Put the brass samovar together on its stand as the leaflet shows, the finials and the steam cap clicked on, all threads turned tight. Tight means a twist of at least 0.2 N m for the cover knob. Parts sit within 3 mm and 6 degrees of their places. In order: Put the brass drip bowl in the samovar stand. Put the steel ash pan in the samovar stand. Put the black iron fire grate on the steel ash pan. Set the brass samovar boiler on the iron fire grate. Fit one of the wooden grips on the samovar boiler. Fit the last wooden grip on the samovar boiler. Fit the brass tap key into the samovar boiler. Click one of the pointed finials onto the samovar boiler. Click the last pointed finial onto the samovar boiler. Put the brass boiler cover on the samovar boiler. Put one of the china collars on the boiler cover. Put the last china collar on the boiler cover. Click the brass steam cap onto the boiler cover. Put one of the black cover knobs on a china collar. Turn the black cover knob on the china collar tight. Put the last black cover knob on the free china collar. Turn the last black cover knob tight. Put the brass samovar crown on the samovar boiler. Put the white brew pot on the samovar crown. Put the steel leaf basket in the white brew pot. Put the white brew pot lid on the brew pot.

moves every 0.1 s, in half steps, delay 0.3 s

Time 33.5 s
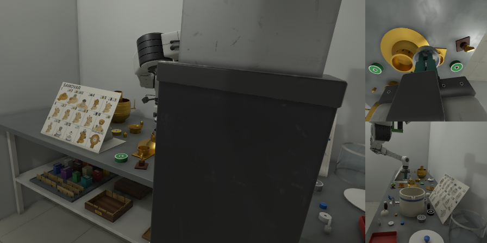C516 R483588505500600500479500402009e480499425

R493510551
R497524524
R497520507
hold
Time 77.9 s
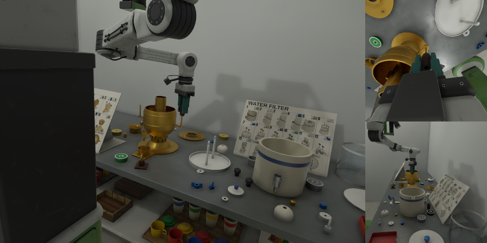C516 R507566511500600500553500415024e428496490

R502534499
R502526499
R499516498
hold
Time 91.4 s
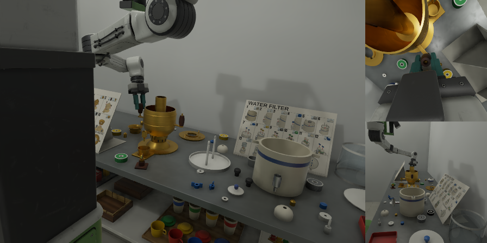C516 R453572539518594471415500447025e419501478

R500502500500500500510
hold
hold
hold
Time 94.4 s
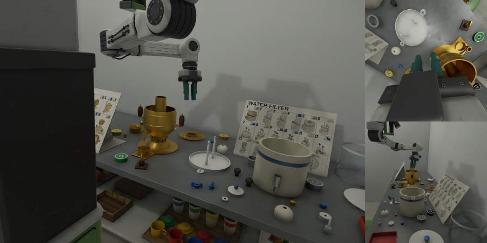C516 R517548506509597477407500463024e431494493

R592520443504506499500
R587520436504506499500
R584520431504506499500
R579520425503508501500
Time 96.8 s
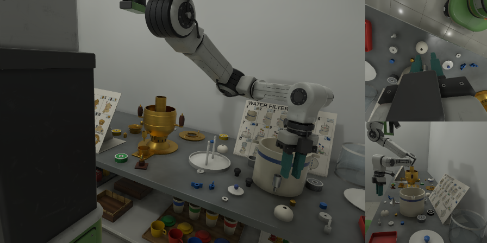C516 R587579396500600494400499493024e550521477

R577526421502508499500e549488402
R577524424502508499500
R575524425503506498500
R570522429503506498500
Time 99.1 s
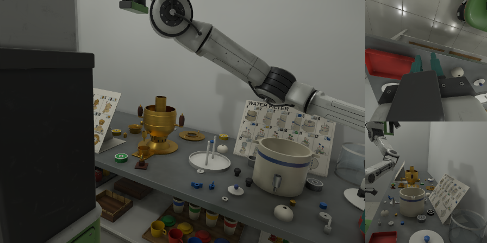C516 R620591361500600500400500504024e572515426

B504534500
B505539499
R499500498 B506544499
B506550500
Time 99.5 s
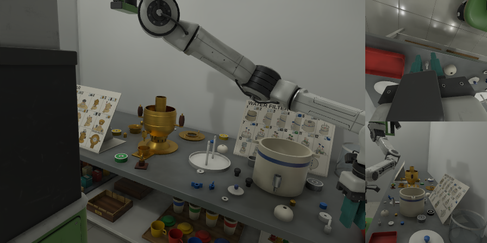C516 R609591369500600500400500504024e561515434

B506554500
B507557500
B507560500
B507564499
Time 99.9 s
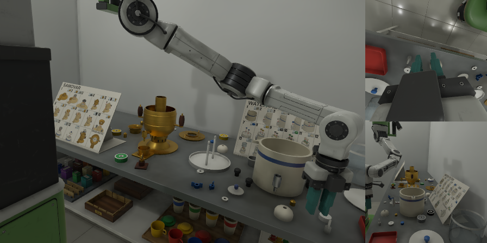C516 R594591379500600500400500504024e548515443

B508567499
B509568500
B509569500
B508571499
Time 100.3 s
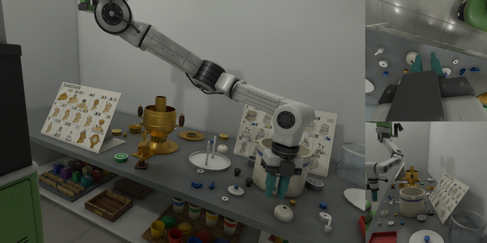C516 R571591394500600500400500504024e526515458

B508572500
B509571500
B509570499
B508569500
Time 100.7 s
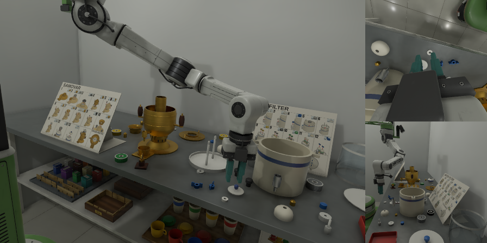C516 R545591412500600500400500504024e500515476

B508568500
B508566499
B508563500
B507560500
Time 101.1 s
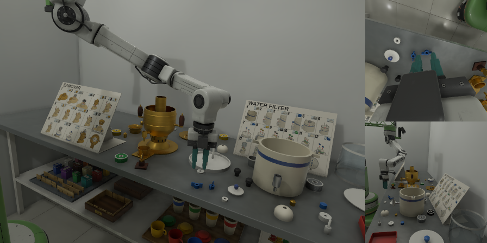C516 R519591431500600500400500504024e474515494

B507557499
B507553500
B506548500
B505543500
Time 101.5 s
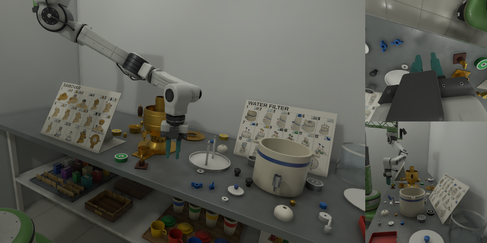C516 R496591446500600500400500505024e451515510

B504539500
B504534500
B504528500
B503522499
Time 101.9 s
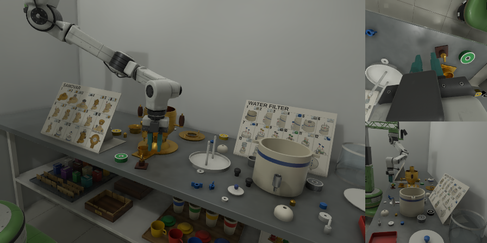C516 R479591459500600500400500504024e433515523

B502516499
B501510500
hold
hold
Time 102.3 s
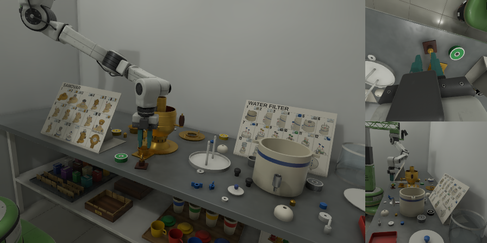C516 R469591465500600500400500505024e423515530

hold
hold
hold
R497522507
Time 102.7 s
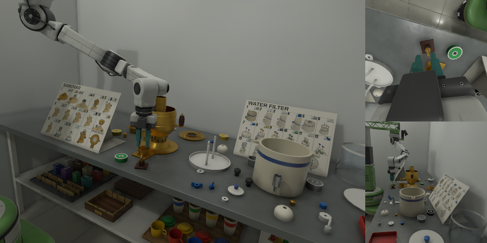C516 R468591466500600500400500505024e420515532

R496544512500498500500
R496556512
R497552507
R498540504
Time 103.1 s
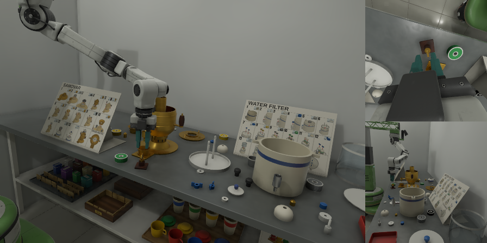C516 R468594467500600500400500504024e420516532

R498526501
R500512500
hold
hold
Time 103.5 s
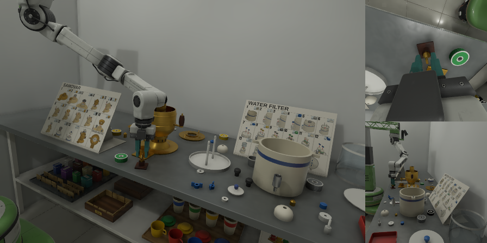C516 R467604468500600500400500504024e418521530

R500500500500500500476
hold
hold
hold
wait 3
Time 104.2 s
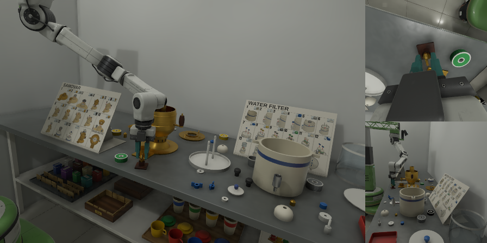C516 R467605468500600500400500504020e417521529

hold
hold
hold
hold
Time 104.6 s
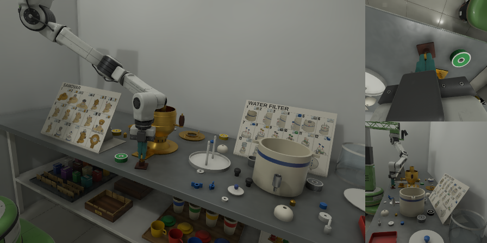C516 R467605468500600500400500504005e417521529

hold
R497498499
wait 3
R500486500
R500472500
R500462500
R498458501
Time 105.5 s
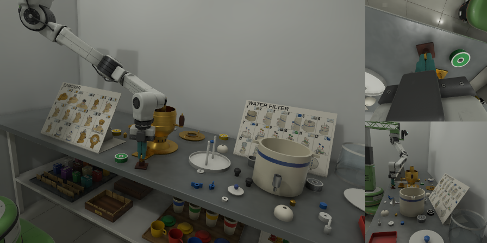C516 R467605468500600500400500504005e417521530

R498446504e514476520
R498436508500496500500
R500438517500484500500
R498450526501470502500
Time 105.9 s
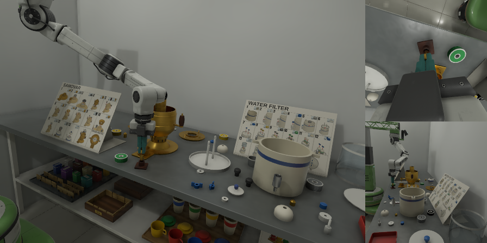C516 R467598468500600500400500504005e418519533

R498458533501462502500
R496462537500462500500
R496464539500462500500
R497462538500462500500
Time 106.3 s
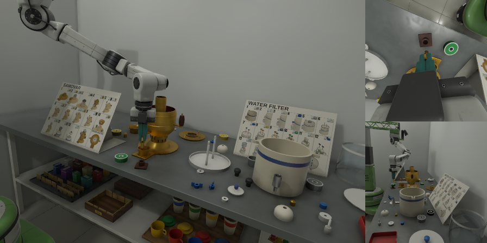C516 R467586472500600500400500492005e420515539

R497462538501462502500e497490538
R497462538501462502500e497488538
R496462537500462500500e495492535
R496460537500462500500e492494535
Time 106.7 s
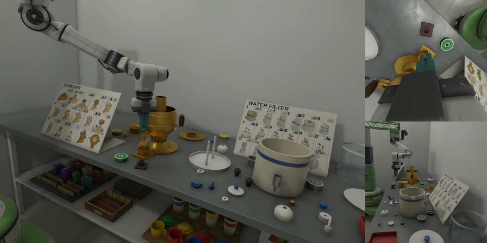C516 R466578480501600500407501464005e419514548

R497462538498462501500e492494535
R497464538498462501500
R497470534501462502500
R498482528501462502500
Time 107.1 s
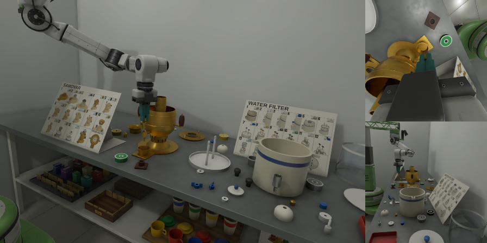C516 R465570488501600500420501440005e418513556

R499502520500466500500
R498516511500470500500
R498514504500482500500
hold
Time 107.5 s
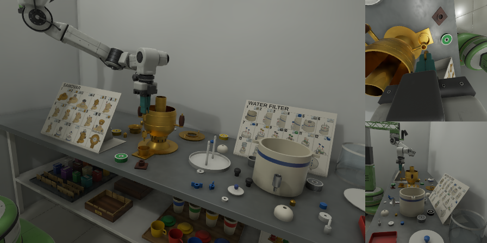C516 R465564495500600500441500420005e416512562

R500500500
hold
R500502500
R500520500502500499500
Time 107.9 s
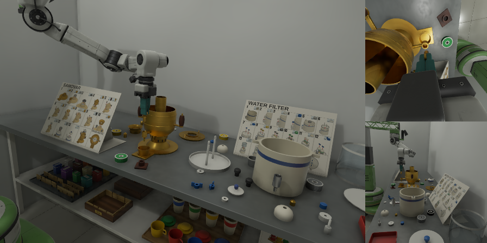C516 R465566497500600500453500412005e415515563

R503538501
R503544501
R504540502
R501530502
R500520500
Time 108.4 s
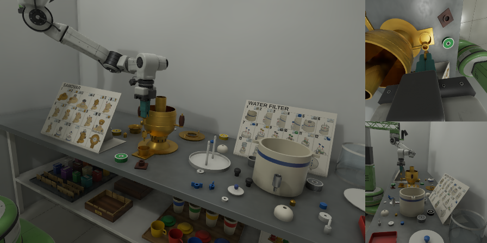C516 R465570497500600500453500412005e414517562

R500512500
R500508500
R500508500
R499508498
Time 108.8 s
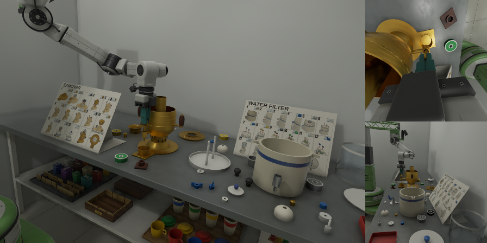C516 R465578497501600500453501412005e412520561

R501508497
R501506497
R500504500
hold
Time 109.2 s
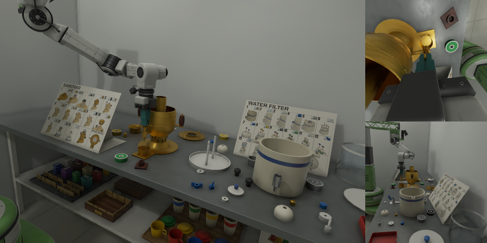C516 R465579497500600500453501412005e412520561

hold
hold
R500506500e503496501
R499514498
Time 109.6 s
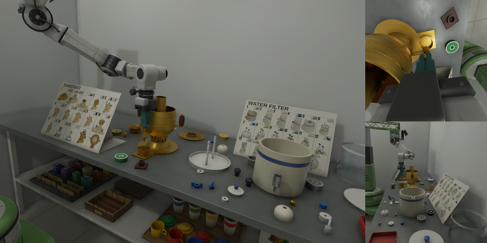C516 R465580497501600500452501412005e412521561

R497516499
R498512501
R500506500500500500500
hold
hold
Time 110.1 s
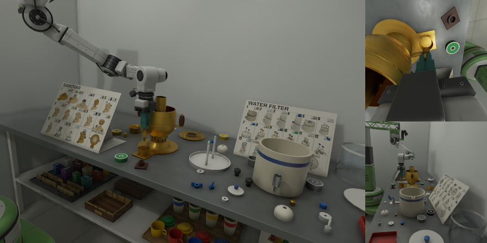C516 R465583497501600501453501412005e412521561

R500500500500500500510
hold
hold
hold
hold
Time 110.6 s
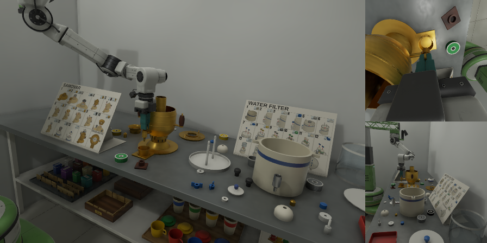C516 R465583497501600501453501412005e412521560

hold
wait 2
R499478498
R500452500
R499422503
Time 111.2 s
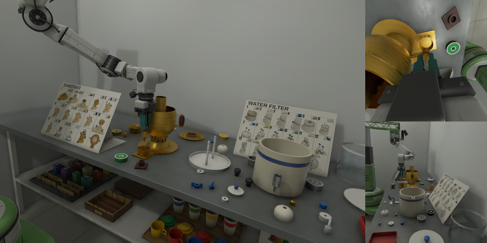C516 R465583497501600501453501412015e412521560

R495404506500500500522
R484400526e507460534
R471408546e496460554
R459426567e482452580
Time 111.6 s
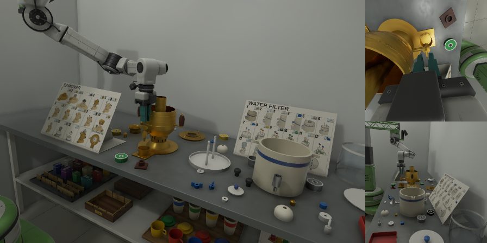C516 R465571498501600501453501412015e413518562

R451444580e472440594
R446454588e463436598
R445456589e454442592
R443456590e444456587
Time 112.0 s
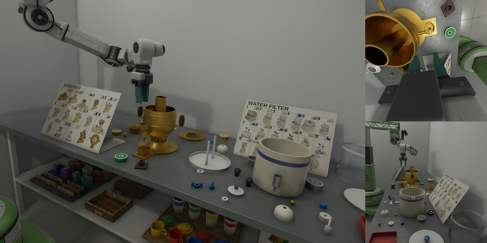C516 R457552511502600501453501412037e411506578

R445460589e437450585
R449482581e435464571
R457508571e435490557
R465546558e438522540
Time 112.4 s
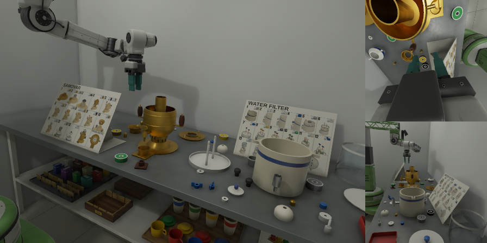C516 R445543529502600501453501412037e399495597

R472576548e442542528
R476594539e448552516
R480602531e454552510
R488608521e461558500
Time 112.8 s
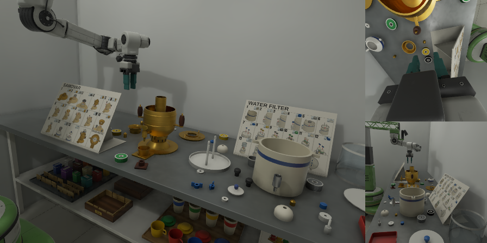C516 R438549541501600500453501412037e389495606

R494610512498500501500e468568488
R498612504e478564481
R498610501
R500608500
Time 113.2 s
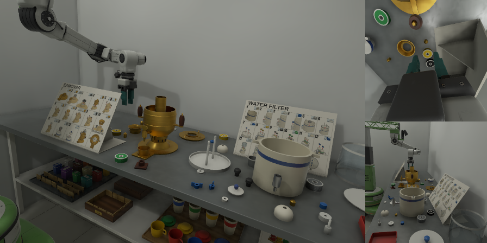C516 R434571547501600500453500412037e379506608

R500602500
R499580498
R499554498
R500528500
